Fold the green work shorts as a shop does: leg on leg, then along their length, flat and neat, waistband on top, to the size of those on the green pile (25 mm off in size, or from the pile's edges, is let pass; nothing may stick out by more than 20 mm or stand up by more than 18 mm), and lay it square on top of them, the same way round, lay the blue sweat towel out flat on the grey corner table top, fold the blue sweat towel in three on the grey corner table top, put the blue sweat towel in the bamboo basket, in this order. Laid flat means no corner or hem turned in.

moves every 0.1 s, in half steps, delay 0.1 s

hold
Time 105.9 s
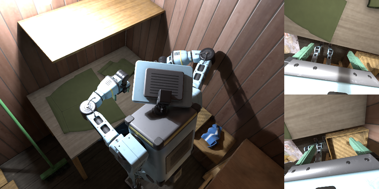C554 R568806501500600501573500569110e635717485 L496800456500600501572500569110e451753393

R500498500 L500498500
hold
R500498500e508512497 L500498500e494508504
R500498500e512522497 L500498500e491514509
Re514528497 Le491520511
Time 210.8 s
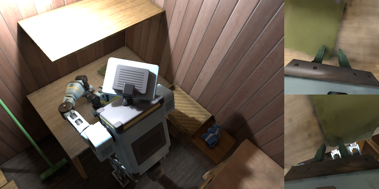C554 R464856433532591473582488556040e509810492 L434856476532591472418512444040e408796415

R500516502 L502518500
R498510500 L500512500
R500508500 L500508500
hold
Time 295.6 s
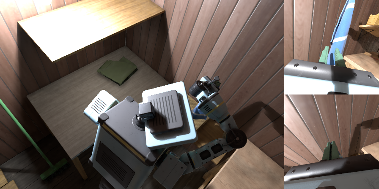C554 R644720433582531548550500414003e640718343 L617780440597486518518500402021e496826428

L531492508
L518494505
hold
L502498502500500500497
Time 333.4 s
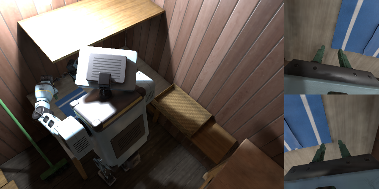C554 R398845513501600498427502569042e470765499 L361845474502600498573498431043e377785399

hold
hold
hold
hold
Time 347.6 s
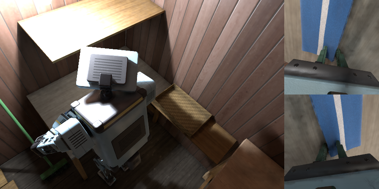C554 R441860468478595521431470566029e490770512 L408860433478595521569530434030e379811357

R494500506511500511493 L494500506511500511493
R494500506511500509500 L494500504511500511500
R494500506509500509493 L494500504509500509492
R496500502507500508493 L494500504507500508493
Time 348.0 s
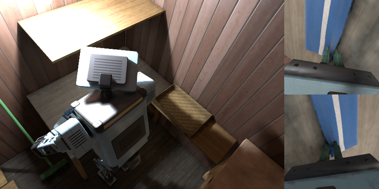C554 R440860469471591528434460563014e490772511 L407860434471591528566541437013e379811356

R498500502504500504495 L496500502504500506500
R498500500502500502495
R498500500500500502495
R500502500500500500500
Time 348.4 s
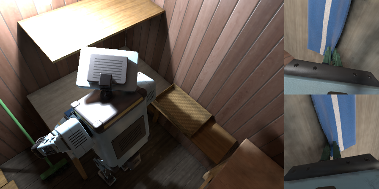C554 R439860469467589531436455562009e490773511 L407859435467589532564546438007e379812355

hold
hold
hold
R498498502 L498500500
R498494502 L496496500
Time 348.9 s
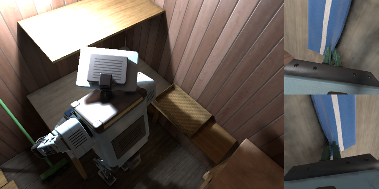C554 R439860469467589531436455562008e490773511 L407859435467589532564546438007e379812355

R498488502502500502500 L496490502500500502500
R498482502504500504500 L496484502502500504500
R498476502e496484502 L498478502504500504500
R496474502502500504500e496480504 L496474502
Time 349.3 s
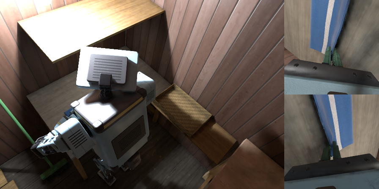C554 R439857470466588533436453561008e490772511 L406857435466588533563547439007e379811356

R494474504 L494474504502500502500
R494474506502500502500 L494474506
R494474506 L492474507
R494476506 L492476507500500502500e491488511
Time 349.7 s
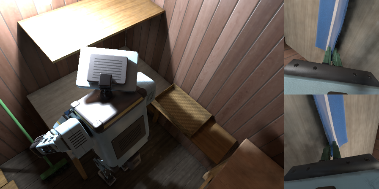C554 R438851471464587534437451560008e490768512 L405851436465587534563549440007e378810356

R492480507 L494478506e491488511
R492482507502500502500 L494482506502500502500
R494488504 L494488504
R496492502 L496492502
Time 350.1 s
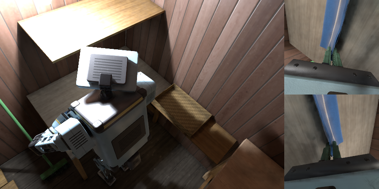C554 R436846472464587535437450560008e490764513 L404846438464587535563550440007e376808358

hold
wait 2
R500498502 L498498502
R498494504 L496494504
R494488504 L494490506
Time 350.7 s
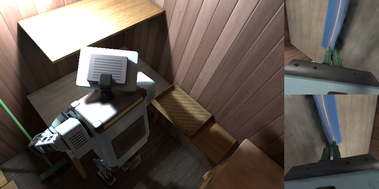C554 R436846472464586535437450560008e490763513 L403846438464587535563550440007e376808359

R492484507498500498500 L492484507
R489480511 L489478509
R485474513 L487474513498500498500
R483468515 L483470517
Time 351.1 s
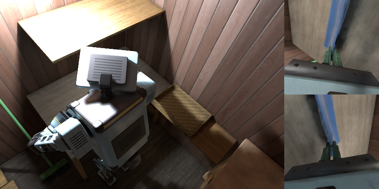C554 R434842474464587534437451560008e491760514 L401842440464587535563550440007e375806360

R481466517 L481466517
R479464520498500498500e504464504 L479464520
R479464522e504462504 L479462522
R477460522 L477460522498500498500
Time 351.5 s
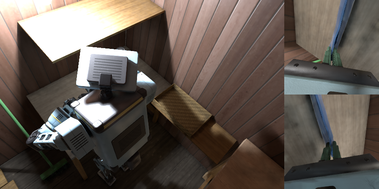C554 R430835478465588533437452561008e492754515 L397835444465587534563549440007e372803364

R476460522 L476460522
R476458524500500500500 L474460524
R476460524 L476460524
R474460524498500498500 L476458524500500500500
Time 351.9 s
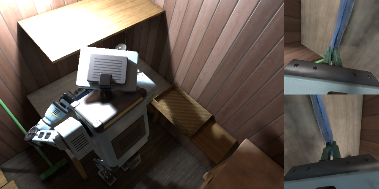C554 R425826483466588533436452561008e494747515 L392826449466588533564547439007e370798368

R474460524 L476460524498500498500
R476458524 L476460524
R476458524500500498500 L476460524498500498500e489470521
R477462522498500498500 L477462522e485458519
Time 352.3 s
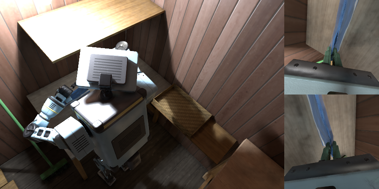C554 R420817488467589532436454561008e495742515 L387817454467589532564546438007e368793373

R479466518 L479466520e483454515
R483472515498500498500 L483472515500500498500e487466513
R487478513 L487476511
R491486509 L491484509
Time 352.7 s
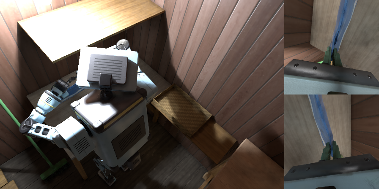C554 R415809492468590530435456562008e495738515 L382809458468589531565545438007e365785377

R494490504e498488496 L494490506500500500500
hold
R500498500
hold
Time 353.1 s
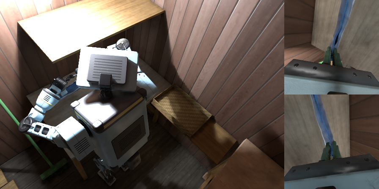C554 R414807494468590530435456562008e495736514 L381807460468590531565544438007e365783378

hold
hold
hold
hold
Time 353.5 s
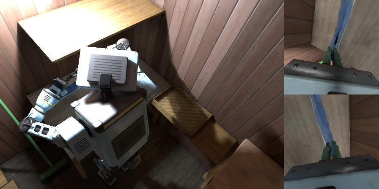C554 R414807494468590530435456562008e495736514 L381807459468590531565544438007e365783378

hold
hold
hold
hold
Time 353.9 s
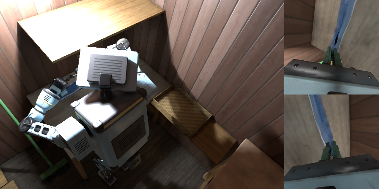C554 R414807494468590530435456562008e495736514 L381807459468590531565544438007e365783378

B498499497
B493498486
L502498500498500500500 B486496470
B478493455
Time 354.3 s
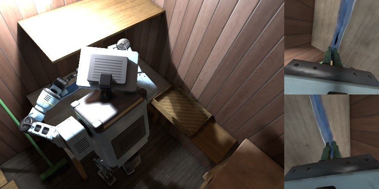C554 R416807495469590531436456563008e498736514 L383807461469590531564544437007e366783379

B472491444
B468491436
B466491433
B467491434
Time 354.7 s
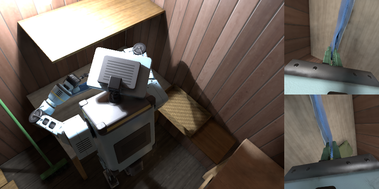C554 R446807499474590535448456573008e529736504 L407807471474590535553544427007e377783394

B471491440
B476493450
B482495463
B490497478
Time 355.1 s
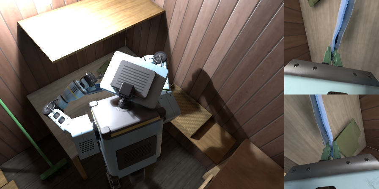C554 R479807497481590540462456581008e562736487 L436807477481590539538544419007e391783407

B497499491
B501499494
B503498488
B504497478
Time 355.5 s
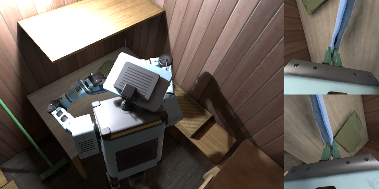C554 R486807496483590541466456583008e569736483 L442807478483590540534544417007e395783410

B505496469
B505495462
B506494455
B508493449
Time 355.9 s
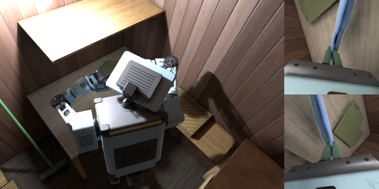C554 R498807501487590542473456586008e579736480 L453807487487590542527544414007e400783423

B509492443
B509491437
B510490431
B511490427
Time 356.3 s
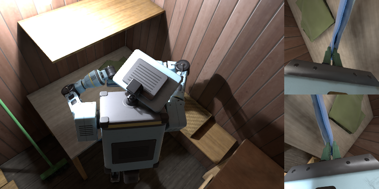C554 R523807506494590544488456589008e599736471 L476807500494590543512544411007e412783446

B511490425
B511489422
B512488420
B512488419
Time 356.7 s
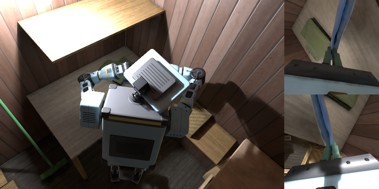C554 R556807506504590544509456589006e623736454 L509807511504590543491543410007e436783473

B512489419
B512489420
B512489421
B511489423
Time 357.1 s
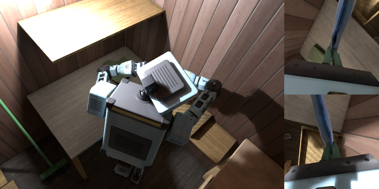C554 R592807497515590541531456584006e643736430 L547807513515590541469543416007e467783495

B511490427
B510491431
B509491435
B509492440
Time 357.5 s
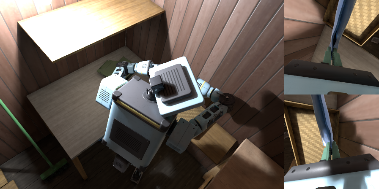C554 R621807481524590537549456575006e656736405 L582807507524590536450543425007e499783508

B508493446
B507493453
B506494460
B505496467
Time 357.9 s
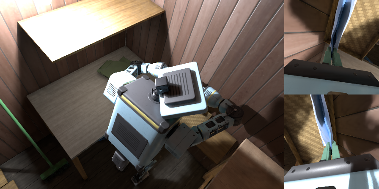C554 R640807465530590532561456566006e662736384 L606807498529590532438543434007e524783513

B504497475
B503498483
B502499491
hold
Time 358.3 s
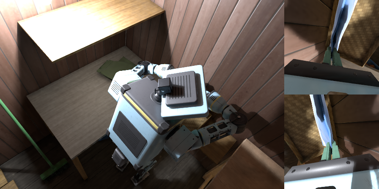C554 R648807457532590530566456560006e663736374 L617807492532590530433544440007e537783513

hold
hold
hold
hold
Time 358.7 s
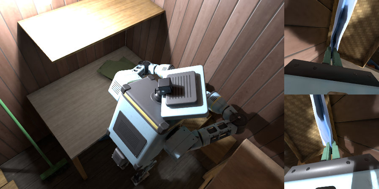C554 R649807456533590529567456560006e663736374 L617807492532590529433544440007e537783514

hold
R502504504 L502504504
R509508507 L509508507
R515516513502500498500 L515516513502500498500
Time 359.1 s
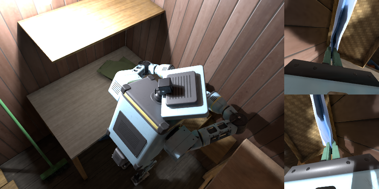C554 R649807457533590529567456560006e663736374 L617807492532590529433544440007e537783514

R521522517 L521522517
R526530520504500498500 L526530520504500498500
R528534524 L526534522504500496500
R526538522504500496500 L524536520504500496500
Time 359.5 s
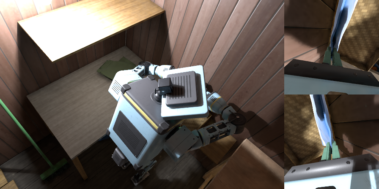C554 R653812460534589531566454560006e663739376 L622812495533589531434546440007e538785513

R522536521506502496500 L521536519504500496500
R517536517506502498500 L519538515504500496500
R515536513504500498500 L515538511502500496500
R511536509504500496500e497518512 L511534509502502496500
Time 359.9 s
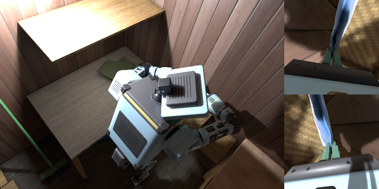C554 R658820465536587533565451558006e663745378 L627821500536587533435549441007e537788511

R507534508 L507534508504502496500
R500532502 L500532502
R494530494 L494528494
R489526487 L489526489
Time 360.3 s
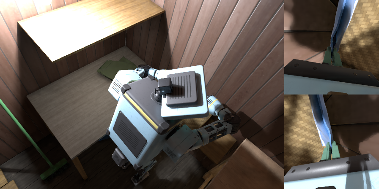C554 R660828466538586534564449558006e663750380 L628828501538586534436551443007e536791510

R485524485 L485526485
R483524483 L481524483500500500500
R481526481 L479526481
R478526479 L479524481498500502500
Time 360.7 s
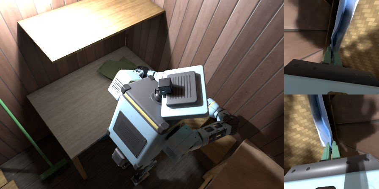C554 R657834463538586534564449558006e663753380 L625834498538586534436551443007e533794510

R478526479498500502500 L476526480
R478526479 L478526479
R479526481e498510502 L478528479
R479528481 L479528481498500502500
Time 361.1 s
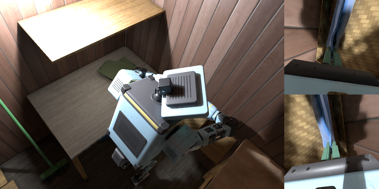C554 R652840458537587534564450558006e663757379 L620840494537587533436550442007e530798509

R479528481498500502500 L481528483
R481528481 L481528483498500502500
R483528483498502502500 L481528483
R481528483 L481528483
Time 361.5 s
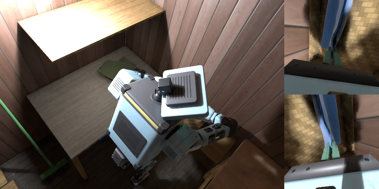C554 R647846454536587533565451559006e663760379 L616846490536587532435549441007e527801507

R483528485498500502500 L483528485498500502500
R485526485 L485526485
R487524487498500502500 L487524487498500502500
R487520489 L487520487e496502498
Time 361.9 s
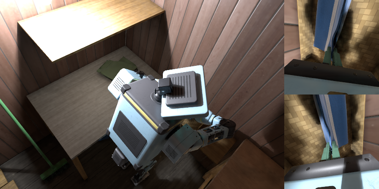C554 R644852451535588532565453559006e662764379 L612852486535588532435547441007e525804506

R489516491 L489516491498500502500
R493510492498500502500 L494510494
R496508496 L496508496
hold
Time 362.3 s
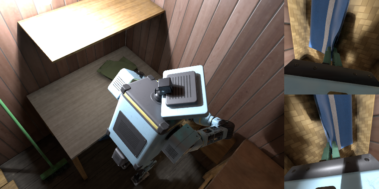C554 R641856449534589531566454560006e662767379 L610856484534589531434546440007e524804505

hold
hold
R500498498498500502520 L498498498496500504519
R500498498496500506500 L498498498494500506500
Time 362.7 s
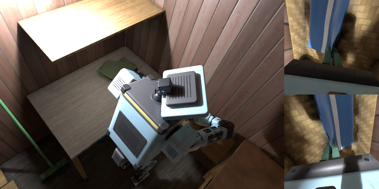C554 R641856449533589530566455560006e662767379 L609856484534589530434545440007e524805505

hold
hold
hold
R498498500498500500500
R494498496496500502500 L496498496498500502500
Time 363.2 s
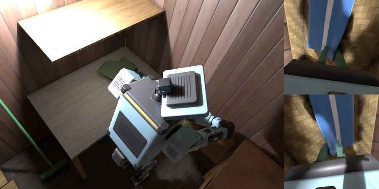C554 R641856448531591529567458561026e662766378 L609856484531591528433542439026e524804506

R491498493496500504500 L489498491496500506503
R485496485492500507500 L483496485493500509500
R478494479491500511503 L478494479491500511500
R474496478491500511500e502488500 L474496478489500511500
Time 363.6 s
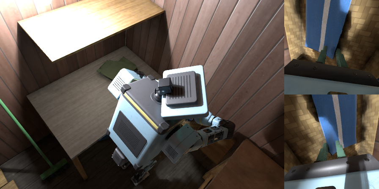C554 R639855447528593525568462562026e662766378 L607855482528593526431538438029e524804506

R472498474489500511500 L472498474489500511500
R470498474489500513500 L472498474489500513500
R472494474489500513509 L472494476491500513509
R480480477493500509500 L477480482493500509500
